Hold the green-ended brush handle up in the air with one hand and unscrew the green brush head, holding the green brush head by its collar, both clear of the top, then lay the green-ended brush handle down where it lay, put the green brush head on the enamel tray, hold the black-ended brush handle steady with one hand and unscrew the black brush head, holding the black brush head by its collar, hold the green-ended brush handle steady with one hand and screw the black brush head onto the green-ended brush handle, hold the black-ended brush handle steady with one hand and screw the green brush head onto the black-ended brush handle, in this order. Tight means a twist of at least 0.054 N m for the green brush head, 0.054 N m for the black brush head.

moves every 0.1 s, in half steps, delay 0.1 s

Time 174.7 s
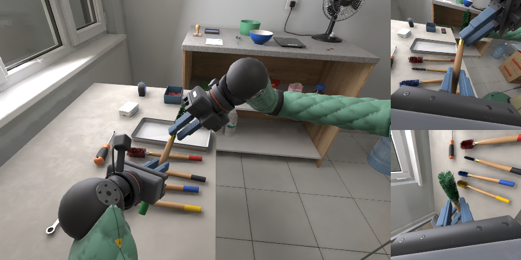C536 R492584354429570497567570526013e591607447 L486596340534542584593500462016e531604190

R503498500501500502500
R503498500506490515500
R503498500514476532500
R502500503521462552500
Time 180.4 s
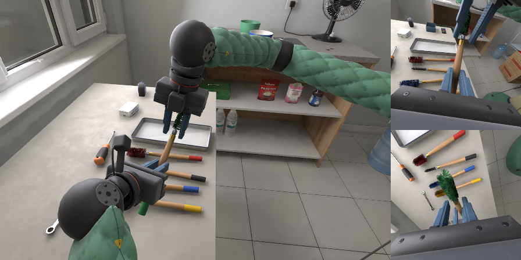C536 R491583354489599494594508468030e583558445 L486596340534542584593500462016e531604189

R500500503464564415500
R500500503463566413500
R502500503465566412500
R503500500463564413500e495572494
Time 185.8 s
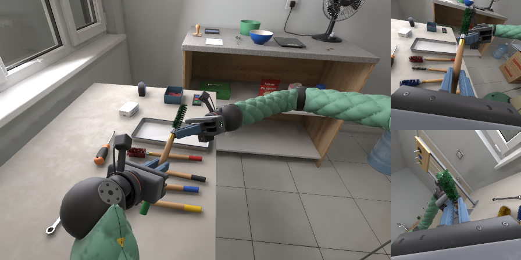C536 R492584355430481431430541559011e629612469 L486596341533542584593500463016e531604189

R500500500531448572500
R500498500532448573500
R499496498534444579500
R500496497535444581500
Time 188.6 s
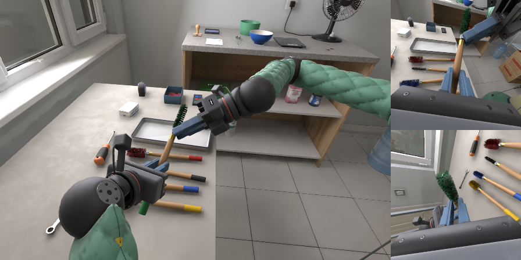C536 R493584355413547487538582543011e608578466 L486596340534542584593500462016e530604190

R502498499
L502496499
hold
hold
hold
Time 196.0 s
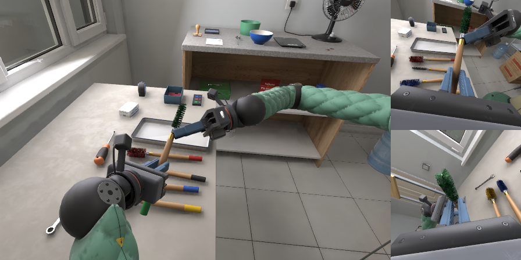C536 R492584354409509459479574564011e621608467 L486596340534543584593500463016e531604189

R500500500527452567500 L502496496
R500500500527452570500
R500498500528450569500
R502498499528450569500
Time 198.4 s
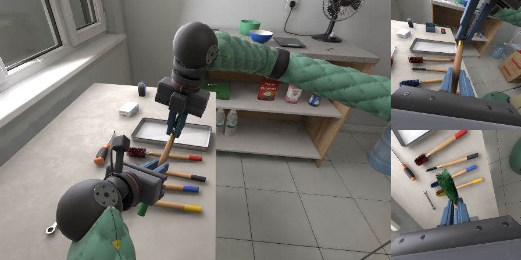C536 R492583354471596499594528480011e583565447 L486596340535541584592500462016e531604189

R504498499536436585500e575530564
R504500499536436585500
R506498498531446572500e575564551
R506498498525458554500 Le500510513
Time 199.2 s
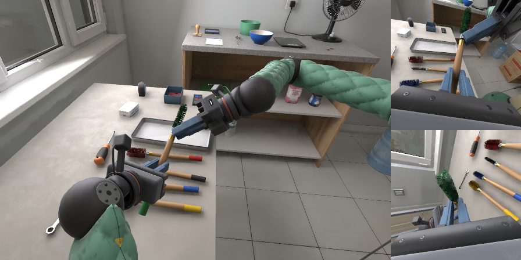C536 R492584354413547487538581544011e607578465 L486596340534542584593500462016e531604190

R503498498499500498519
hold
L502496499
hold
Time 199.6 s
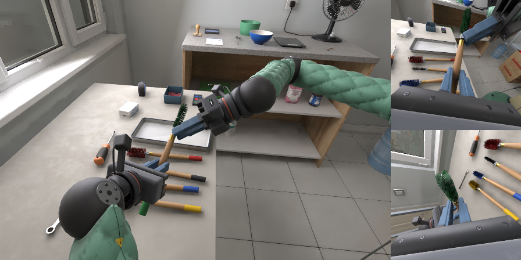C536 R493584354413548487538581544025e608578465 L486596340534542584593500462016e531604190

hold
R500494497495510484500
R498492497491524464500
R495490494480542440500e417456445
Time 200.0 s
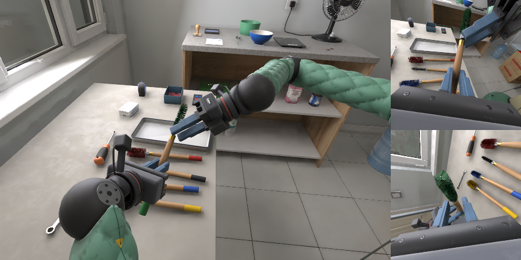C536 R492584354417554490546579540030e606577465 L486596340534542584593500462016e531605189

R498494494471558424500e405452431
R499492496467564415500 L500496497
R500494497465568412500
R502494499466568413500e424488427 Le500506507
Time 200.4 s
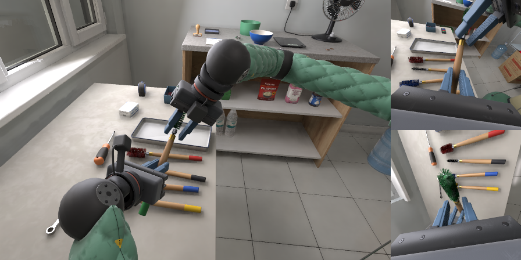C536 R491583354456590502590544498030e589568452 L486596340534542584593500462016e531605190

R502496499465568412500e440468440 Le498506511
R501496502465568412500e456454450 L503496500
R500494503465568412500
R500496503464568415500e464528462
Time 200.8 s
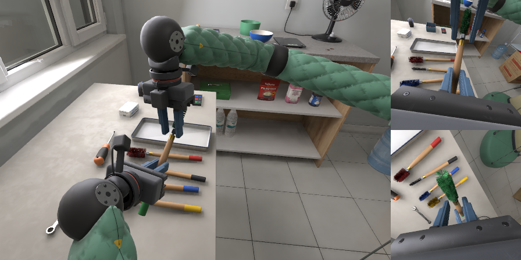C536 R491583354515598485584480450030e578560441 L486596340534542584593500462016e531605190

R500502503463568413500
R500500503464568415500
R501502502463568413500
R504500502463568413500
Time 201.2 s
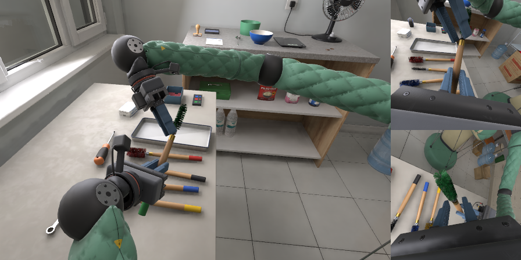C536 R490583354551567446523429434030e575568437 L486596340534542584593500462016e531604190

R506502501463566416500
R506500501461568414500e560584550
R506502501463568413500
R504500502463568413500
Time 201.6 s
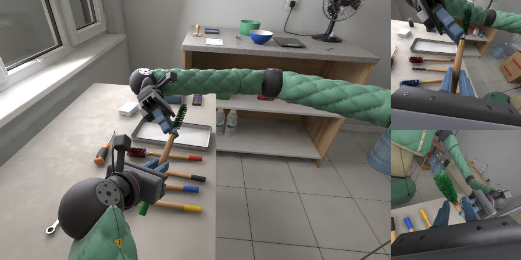C536 R491584355542517411448424461030e584584446 L486596340534542584593500462016e531604189

R506500501463570413500
R506498498464568417500
R506500498466564421500
R506500495469562424500 L502498496
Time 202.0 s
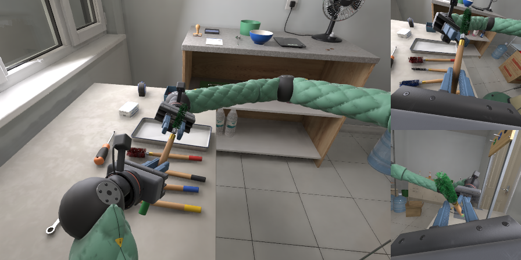C536 R491584355494481402406468512030e606597461 L486596340534542584593500462016e531604189

R506500495471560427500
R506498495471556430500
R506498495473554433500
R506498495475552436500
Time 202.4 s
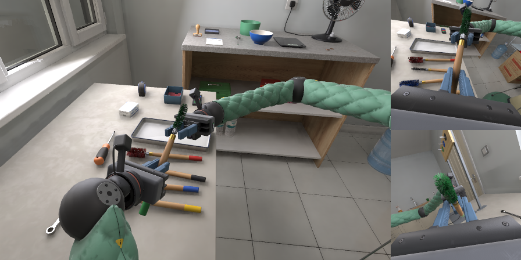C536 R491584355444478420417524551030e624602470 L486596340534542584593500462016e531605189

R508498494475552436500
R508498494474550437500e485540479
R505496494475550436500e459490485
R502488496474552437500e435462483
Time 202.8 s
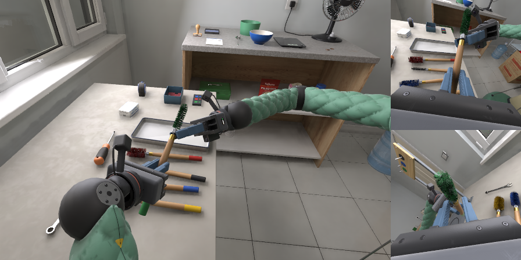C536 R492584355414500448461565565030e628611469 L486596340534542584593500462016e531605190

R504492495474552435500e419468471
R504492495473554433500e404474457
R504492495473556430500e390468445 L502496499
R502492493474556427500e381458436
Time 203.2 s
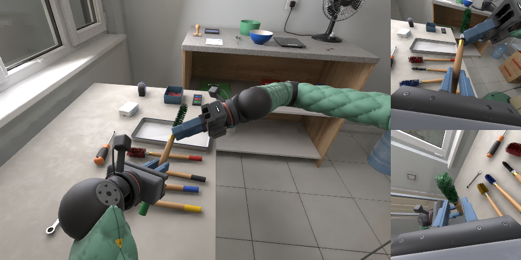C536 R492584354409536479521582553030e614604464 L486596340534542584593500462016e531605190

R504492495478548437500
R504492495482538449500
R504492495490522473500
R503494498
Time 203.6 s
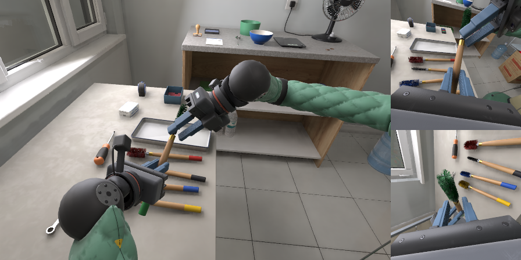C536 R492583354428569497566570528030e595597453 L486596340534542584593500462016e531605190

L503496500
hold
hold
hold
R500496500 L502496499
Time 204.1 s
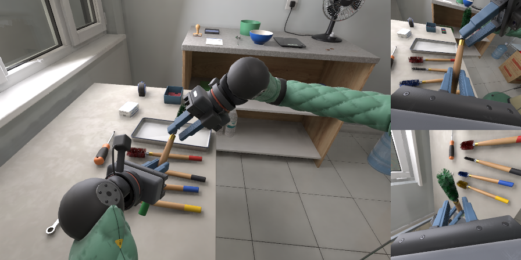C536 R492583354429570498567569527030e592596451 L486596340534542584593500462016e531605190

R501496502
R501496502
hold
hold
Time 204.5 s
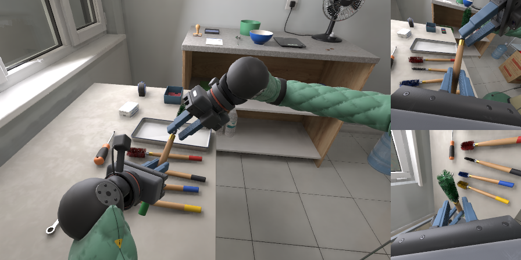C536 R492583354428570498567569527030e593596451 L486596340534542584593500462016e531605190

hold
R502496499502500499500
R502498499502500499470
R500498497502500499500
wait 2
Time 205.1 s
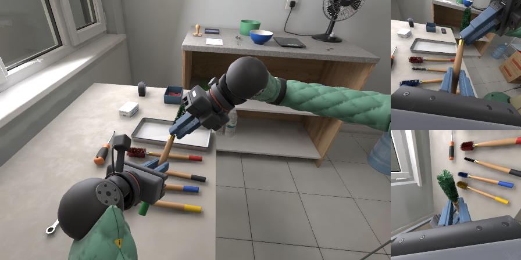C536 R492583354429570499568569527012e592596451 L486596340534542584593500462016e531605190

R502496499502496503500
R503496500507486517500
R503498500513472535500
R502498503520458555500e581538549 L503498500
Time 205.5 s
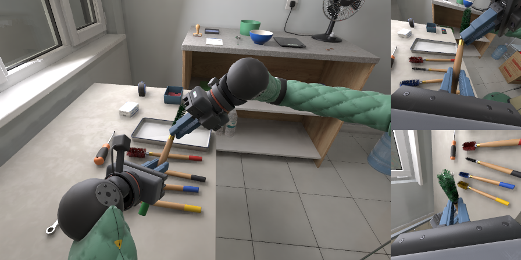C536 R492583354426567497563571531011e594596452 L486596340534542584593500462016e531605190

R502500503525448568500
R502500503529444573500e610544555
R504500502529446570500
R503500500528448569500
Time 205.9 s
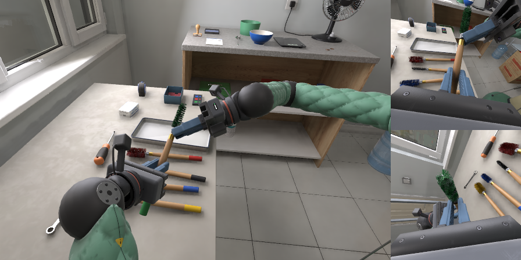C536 R492583354408532476513581557011e613604464 L486596340534542584593500463016e531604190

R503502500528450564500e563538518 L502496496
R502502499528450564500e543536508
R500500500527450567500
R501498502526452565500 L502494496
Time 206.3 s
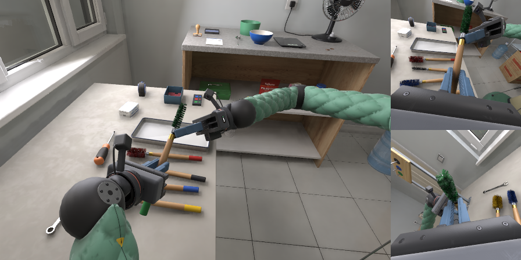C536 R492584354417496445454560565011e628611469 L486596340534543584593500463016e531604190

R501500502526452565500
R500498500527450567500
R500500500529448570500
R500498500532446573500
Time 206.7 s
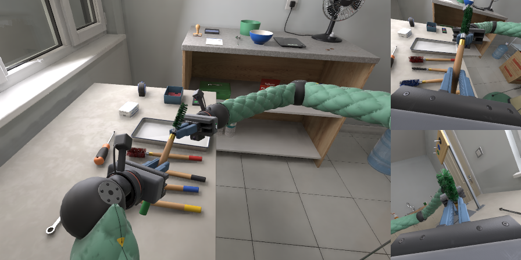C536 R492584355449475418414518548011e625604470 L486596341533542584593500463016e531604189

R500498500534444577500
R499496498535440581500
R498494497536438583500 L502496496500502500500
R499494496539436586500e371450419
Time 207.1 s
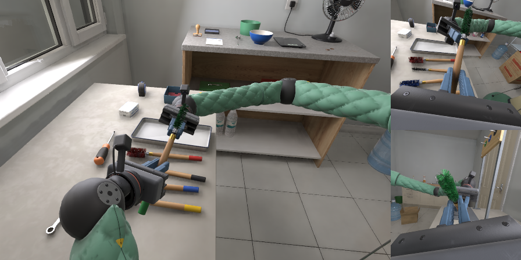C536 R492584356499481402408461508011e608600462 L486596341534542584593500463016e531605189

R501494494538436589500
R501492494538434589500
R501492494538434589500
R502492496540434588500e427420435
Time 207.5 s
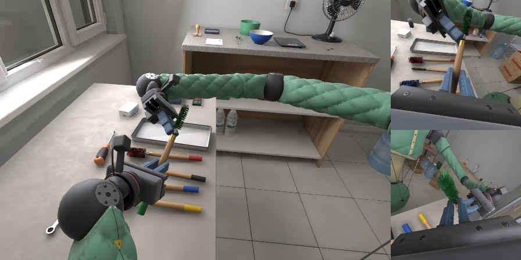C536 R491584355544521413456420458011e585588447 L486596340534541584593500462016e531605189

R502492496539436586500e449424451
R502492496537434587500e465428466 Le497502512
R502494496538432589500
R503494498537434587500
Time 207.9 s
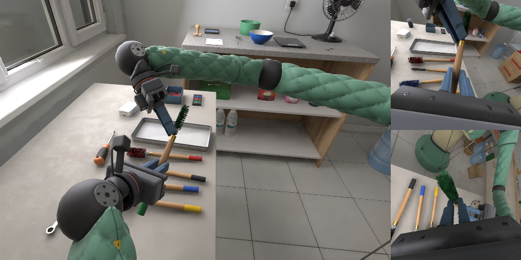C536 R491584355548572449533432435011e576571439 L486596340535541584592500461016e531605189

R503494498537434587500
R504494499538434589500
R504494499537436587500
R504496499537434587500e546492546
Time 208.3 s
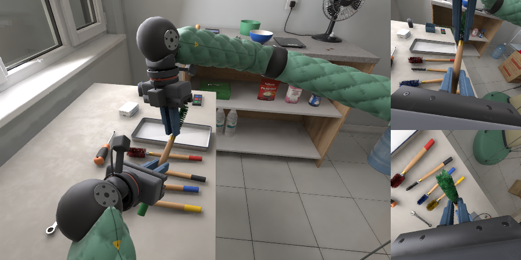C536 R491583355507599487588488454011e579561442 L486596340535541584592500461016e531605190

R504496499537432587500
R504496499537432587500
R504500499536434585500
R504500499535438581500
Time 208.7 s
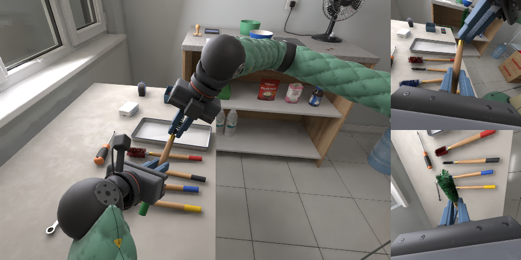C536 R492583355447585502585553504011e592561454 L486596340535542584592500462016e531604190

R504500499529448566500
R503498498520462547500
R502498499512480526500
L500496497
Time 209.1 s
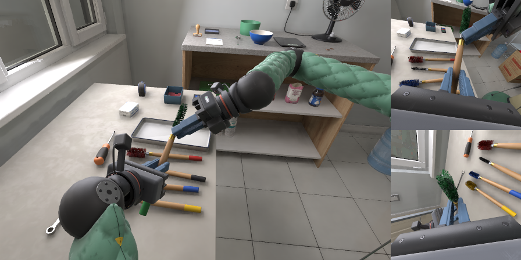C536 R492583355415551490543580542011e607570465 L486596340534543584592500462016e531604190

hold
R500498497
hold
hold
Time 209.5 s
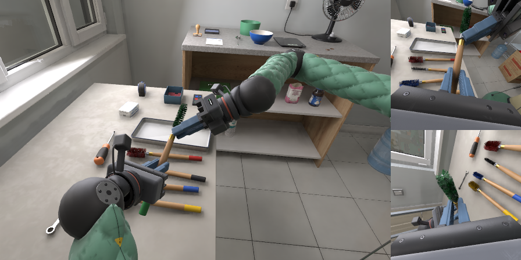C536 R492583355413548488539581545011e608571466 L486596340534542584592500462016e531604190

R503498498
R502498496
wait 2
R503498498500498500519
hold
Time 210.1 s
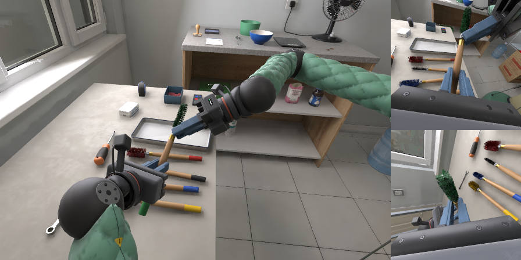C536 R492583355413548488539581545011e608571466 L486596340534542584592500462016e531604190

hold
hold
R500496497
R500494497496508488500
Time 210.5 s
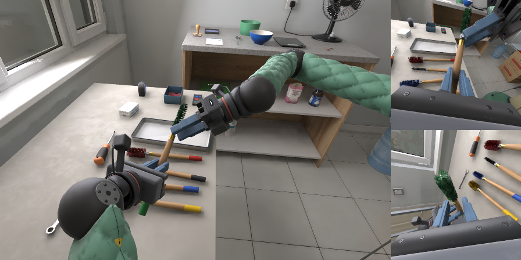C536 R493584354413548488538581545030e608571466 L486596340534542584592500462016e531604190

R499492496493520470500
R495492494485536449500
R496494495475554429500
R499494496468564417500
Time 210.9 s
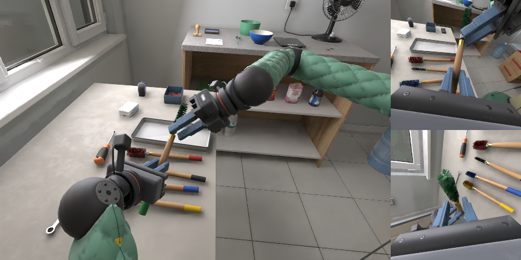C536 R492583354423564495559573534030e601566461 L486596340534542584592500462016e531604190

R502494496466568413500
R502496499465570412500
R500496500465570412500
R500498500466568413500e443490440
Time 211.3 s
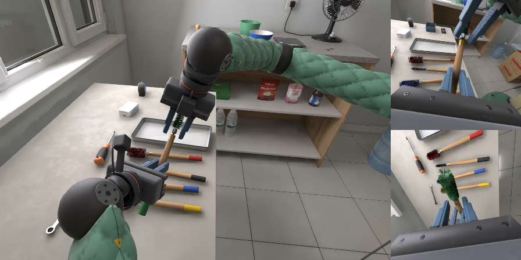C536 R491583354474597501595526482030e584561447 L486596340535542584592500462016e531604190

R500498500465568416500e457492452
R501494502465570416500
R501498502464568415500
R501500502465566416500
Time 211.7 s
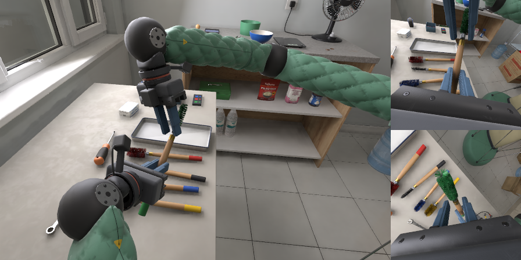C536 R491583354530592475569461440030e576561438 L486596340534542584593500462016e531605190

R502502503464568415500
R504502502464570415500e517578517
R504500502463570413500
R504498502463568416500
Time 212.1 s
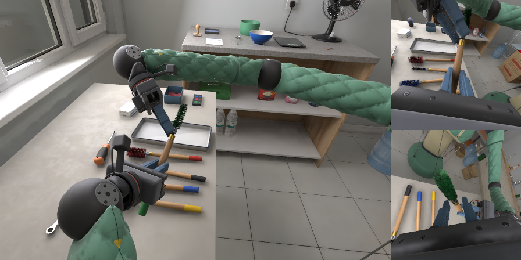C536 R490583354554553434499422437030e577574440 L486596340535542584592500462016e531604190

R504502502463568416500
R504500502464568415500e588576565
R504500499463570413500
R506498498465570416500
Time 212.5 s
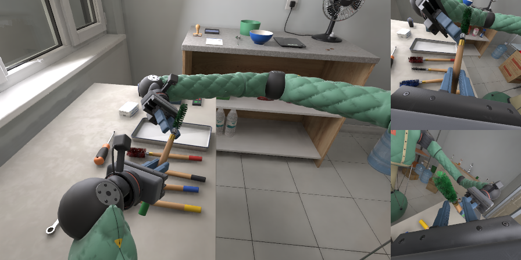C536 R491583355531504405429434474030e592590453 L486596340534542584593500462016e531604189

R506500498466566421500
R506500498469564424500
R506500495471560427500
R506500495471558430500 L500498497
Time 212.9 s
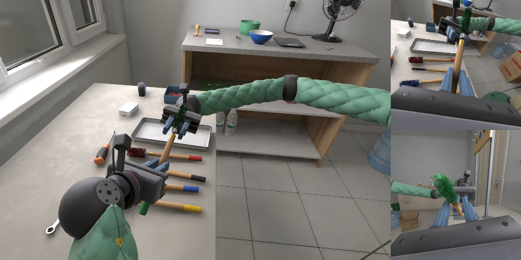C536 R491583355478478405404486526030e615598467 L486596340534542584592500462016e531604189

R506498495472558431500
R506498495475554436500
R506498495476552438500
R506498495476550438500e491538484
